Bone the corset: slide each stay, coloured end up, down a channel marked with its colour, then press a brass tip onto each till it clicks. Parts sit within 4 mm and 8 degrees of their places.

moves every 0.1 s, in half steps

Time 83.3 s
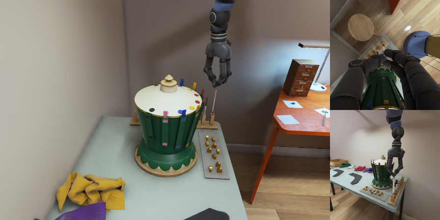C531 R557597468510599499565493424000t500492675i515506678m485504676e645466491

R498376494496476500500
R494386492496460502500
R483400489494448504500
R473414487494444504500e496452468
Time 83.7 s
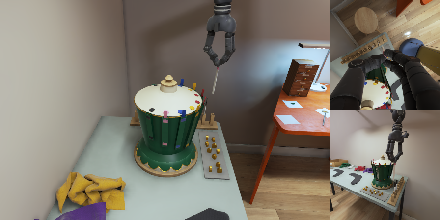C531 R555573467508600499583492444000t500492675i515506678m485504676e651453485

R451422486492436504500e474454461
R427420486492426506500e456454454
R408416488492420508500e443456445
R400418489494416510500e435458441
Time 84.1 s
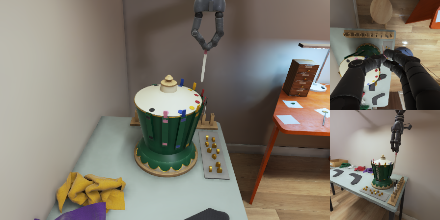C531 R538554464506600496600494500000t500492675i515506678m485504676e643442475

R397424487494414510500e429462437
R395432485494416510500e423468434
R399452477496426510500e423482438
R405474473498442510500e424498450
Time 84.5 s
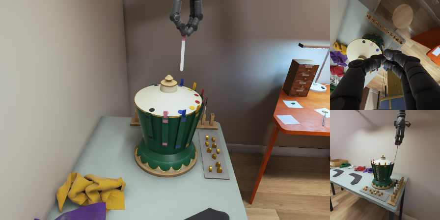C531 R517542461503600493584501554000t500492675i515506678m485504676e628434461

R423500470500460508500e435524479
R445522473500478506500e448540501
R469532480500490504500e465540512
R489528487
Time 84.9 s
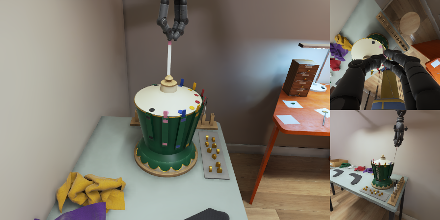C531 R506547457501600493575504566000t500492675i515506678m485504676e617439458

R498516490
R502506494
hold
hold
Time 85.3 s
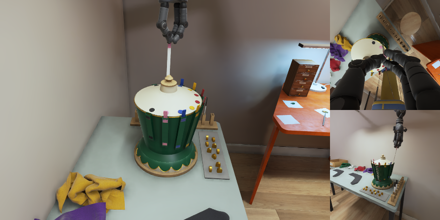C531 R506549456500600493575504566000t500492675i515506678m485504676e617441459

hold
hold
hold
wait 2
R502506498500498500500
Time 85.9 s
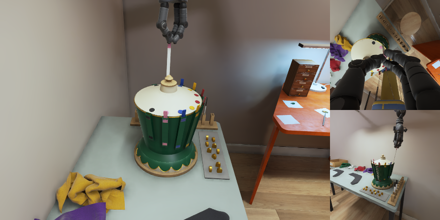C531 R506549457500600493575505566000t500492675i515506678m485504676e617441459

R502518500
R502524500502498498500i500493497
R502524496
R500524490
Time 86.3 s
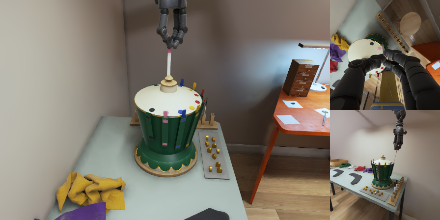C531 R506554457501600493575503567000t500492675i515506678m485504676e616443460

R502528490
R503544488
R501564486
R499582482
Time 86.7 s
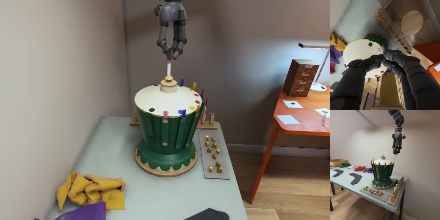C531 R506565455501600494574503567000t500492675i515506678m485504676e614448463

R499588480
R501584480
R501570482
R503550486e487530511
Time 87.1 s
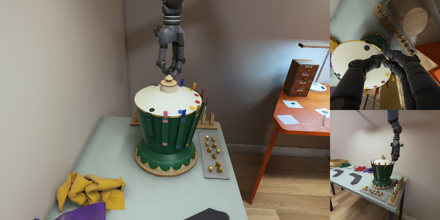C531 R507583452502600494574503567000t500492675i515506677m485504676e610457467

R500530490e492520508
R500510494500500502500e494512504
R500502496
hold
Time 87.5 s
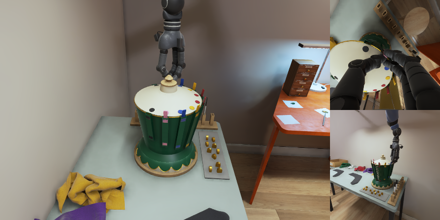C531 R507585451501600493574504567000t500492675i515506677m485504676e610459468

hold
R502498498500482502500t500503499i500496499m500498500
R504500498500466506500t500499500i500499500m500499500e506508510
R502498498500470506500t500498500i500501500m500501500e507516516
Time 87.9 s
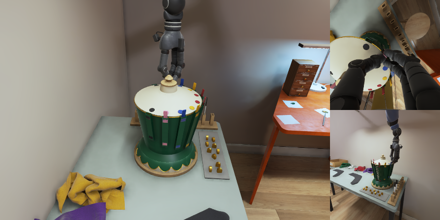C531 R507586451499600493564506577000t500490676i515507678m485504677e611459469

R502492498500482504500t500497500i500503500m500503500e505520516
R500476500t500497500i500504500m500505500
R504462504t500493500i500509500m500509500
R512450511500508498500m500509501
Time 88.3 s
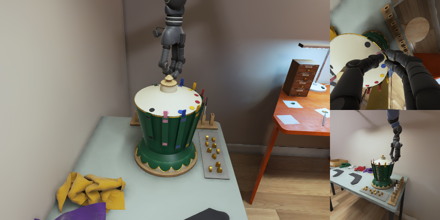C531 R507581453499600493560506580004t500485676i515513678m485511677e613459471

R525452519500520496500t500495501m500507501
R541468528502546494500m500504501
R552494533502570490500
R556518533505584488500
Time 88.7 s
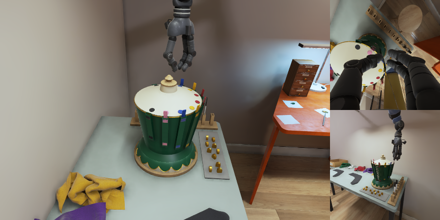C531 R516576459501600494586502552012t500482677i515517678m485516678e620458475

R555534529505590488500m500501500e519526527
R549542522507590488500e513526523
R547544518507592488500e511536527
R547550514509592488500
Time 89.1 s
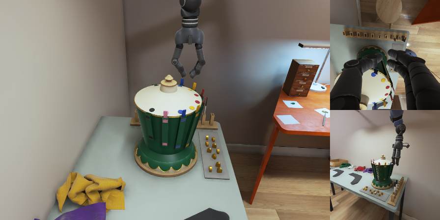C531 R527586464506600496599494488012t500482677i515517678m485517678e625464481

R545552516510592490500
R541556514510590490500
R539558512510584492500e505552526
R532558508508562494500e501546520
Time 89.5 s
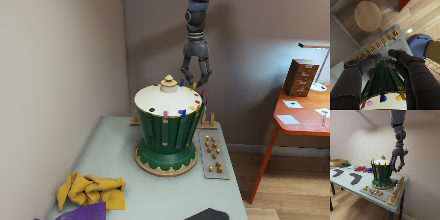C531 R534597468510600499577491437012t500482677i515517678m485517678e627474487

R522556505506540496500e497542516
R512544501504520498500
R504528498
R500512496500500500500
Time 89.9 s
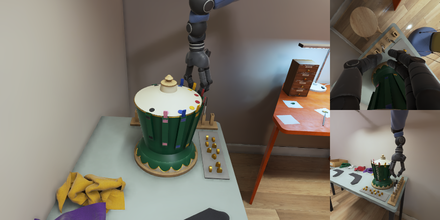C531 R537607469511599500564492423012t500482677i515517678m485517678e627480489

hold
hold
hold
hold
R500510500
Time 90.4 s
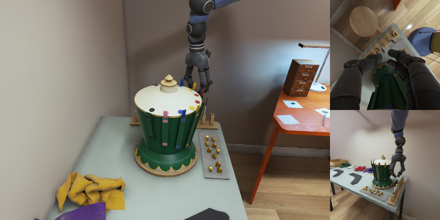C531 R537607469511599499564492424012t500482677i515517678m485517678e627481490

R500526500
R500538500
R500540498
R500530498
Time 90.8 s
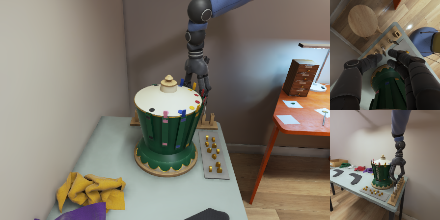C531 R537614469512599499564492424012t500482677i515517678m485517678e625485490

R500520498
R500508498
hold
hold
Rt500505500i500495500m500496500
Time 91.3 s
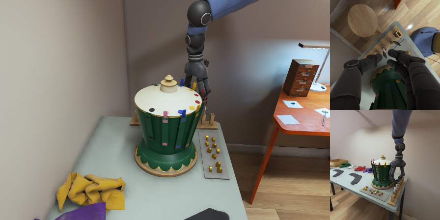C531 R537617469511599499564492424012t500482677i515517678m485517678e625487491

hold
Rt500505500
Rt500505500i500495500m500496500
Rt500505500i500495500m500496500
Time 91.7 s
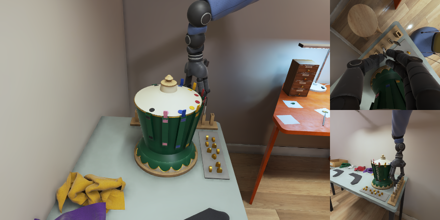C531 R537617469511599499564492424000t500488677i515511678m485512678e625487491

Rt500504500i500495500m500496500
Rm500496500
Rt500502499i500498499m500499500
Rt500506497i500496498m500497499
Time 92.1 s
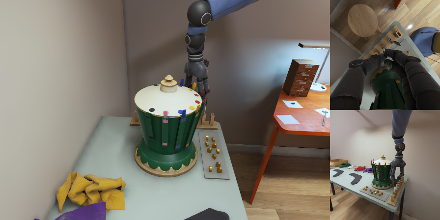C531 R537617469511599499564492424000t500491677i515508678m485508678e625487491

Rt500509495i500493496m500495497
Ri500493497
R500488496t500508497i500493497m500496498
R500470496e502484496
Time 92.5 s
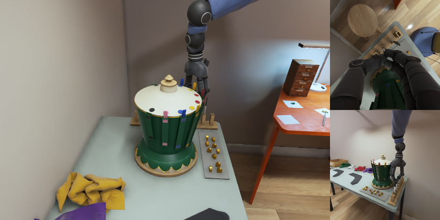C531 R537617469511599499564492424000t500493675i515507677m485506676e625487491

R500444496e506468492
R500418496i500492497e512456491
R500396496502502500500e517448489
R498380492502504500500e517442485
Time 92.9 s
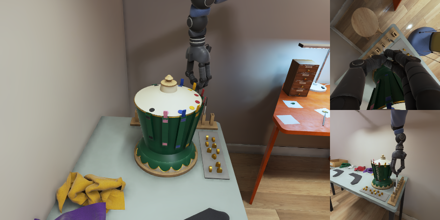C531 R537598469510599500563493423000t500494676i515508678m485506676e628478489

R495374484502514500500e511440479
R487374471504528500500e501444474
R480378459506544500500e490428459
R474382449506558500500e483392431
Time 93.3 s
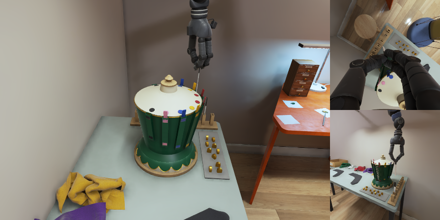C531 R534573463509600501543496410000t500494676i515508678m485506676e630463483

R469388436508568500500e478378413
R466394426508570502500e476390409
R464404418508572502500e474424425
R462418412508572504500e469440426
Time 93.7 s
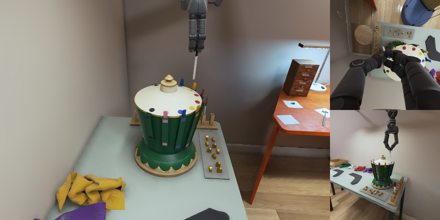C531 R528554450508600502500502400000t500494676i515508678m485506676e627440465

R457432402508572504500e461458434
R455444390508572504500e455466434
R452460384506572504500e449474433
R450472381506570506500e445486437
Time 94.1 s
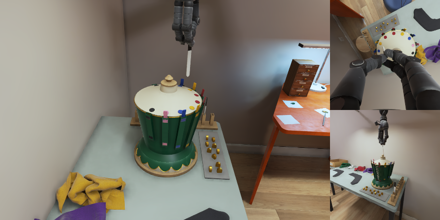C531 R518543429507600504450507414000t500494676i515508678m485506676e618431450

R443482385506570506500e439490431
R433490391504572506500e429502431
R423496400504570506500e421514430
R412506408504566506500e418518420
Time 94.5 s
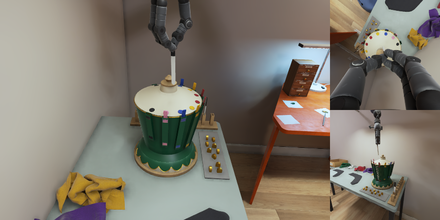C531 R502540404505600506411507455000t500494676i515508678m485506676e604430435

R410516422504556506500e418526424
R415526434504540506500e421540438
R434538453502524504500e434546463
R459546472500512504500e451544486
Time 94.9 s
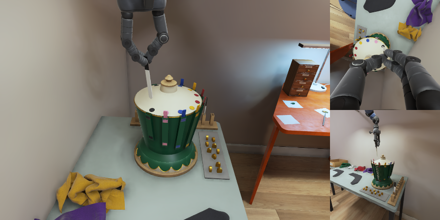C531 R486547392504600507402506480000t500494676i515508678m485506676e588437420

R481544489e470536503
R496532498500502502500
R504518500
hold
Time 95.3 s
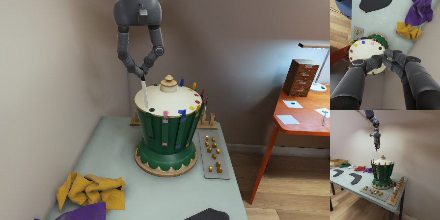C531 R484553391504600507402505481000t500494676i515508678m485506676e585441421

R502500498
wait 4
R502498498
hold
Rt500506497i500491496
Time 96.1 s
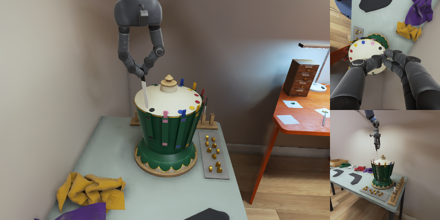C531 R484554392503600507402505481000t500494676i515508678m485506676e585442421

R500498498
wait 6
R504506496
R506516496
R506522498
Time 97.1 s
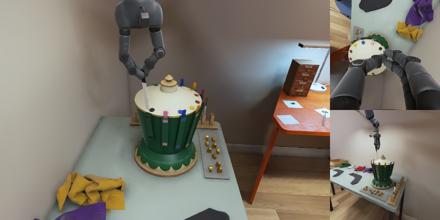C531 R485555392504600507402505481000t500493676i515507678m485506676e584442422

R504522502
R504524502
R504526502
R504536502
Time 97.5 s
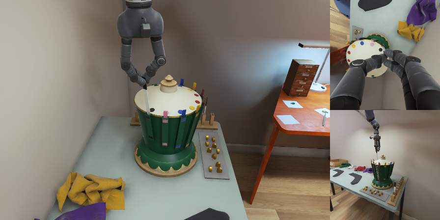C531 R486561393504600507402505481000t500493676i515507678m485506676e583445425

R506552504e487530519
R508570506e485538525
R508578510e485544527
R508574508e485546525
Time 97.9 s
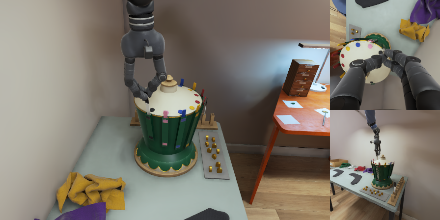C531 R487575395504600507402505481000t500493676i515507678m485506676e581452430

R506560506e487540519
R506542504e491528516
R504526500e494520510
R502510498e496512506
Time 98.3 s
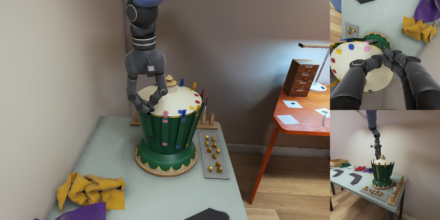C531 R488585396504600506402505481000t500493676i515507678m485506676e579458433

Re496508502
R500498498
hold
hold
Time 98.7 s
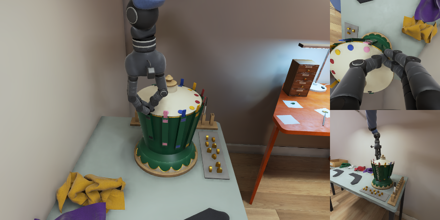C531 R488586396504600507402505481000t500493676i515507678m485506676e579458433

hold
R500496496
hold
hold
R500498496
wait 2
R500498498498482498500t500503499i500495498m500498499
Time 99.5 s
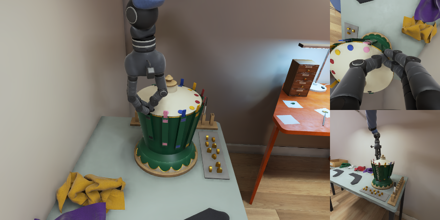C531 R488585396504600507402505481000t500493676i515507678m485506676e579458433

R498498498496466496500t500501500i500499500m500499500
R498498496496470496500t500498500i500502500m500502500
R498494496498484498500t500497500i500503500m500503500e495496486
R498480494t500496500i500504500m500504500
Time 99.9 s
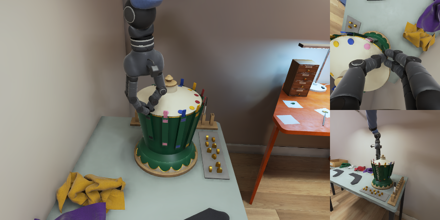C531 R487585396505600505407506463000t500491676i515510678m485508676e579457431

R500460492500498500500t500491500i500507500m500508501
R506444494500498500500t500492500
R518438501500494500500
R547446518500484498500i500502500m500503501e541458516
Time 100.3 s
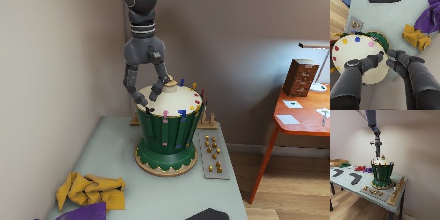C531 R488576396505600505408506461010t500483676i515516678m485515677e582451430

R576458538498472498500e562452537
R597474555496454498500e579454558
R609486565494438496500e585458564
R609496573494428496500e587462562
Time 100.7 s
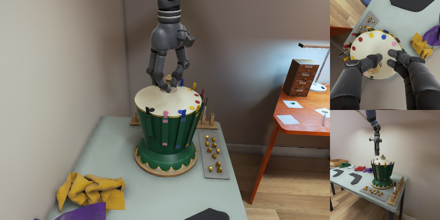C531 R507570406505600504425506434011t500482676i515517678m485516678e599440441

R602504579494426496500e585468556
R594510587494424496500e582476552
R588516592494424496500e576484548
R577522598494424496500e568490543
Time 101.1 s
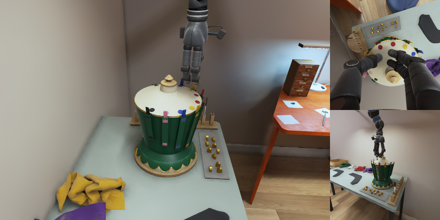C531 R527572425505600502470504405012t500482676i515517678m485516678e617434452

R571530602494424496500e558496539
R563538605496424498500e548504536
R555548603496426498500e540516542
R547560596496428498500e533554570
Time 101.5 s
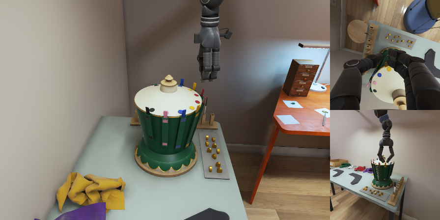C531 R541580447506600501524499403012t500482676i515517678m485516678e629434461

R538566590496432500500e535590598
R530572582496446500500e533614606
R525574569498460500500e529620598
R518568545500476500500e518614579
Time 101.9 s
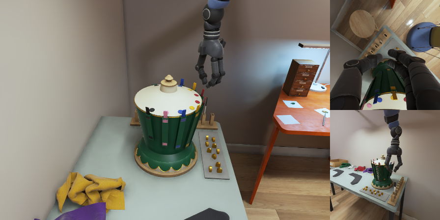C531 R547596465506600499560495420012t500482676i515517678m485516678e637454481

R511560525502488500500e511602561
R504544508502496500500e502578540
R502528500e501554526
R498512496e499538518
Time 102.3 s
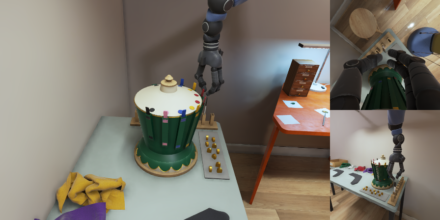C531 R549606469506600500565495424012t500482676i515517678m485516678e639470490

Re501530514
R500498498
hold
hold
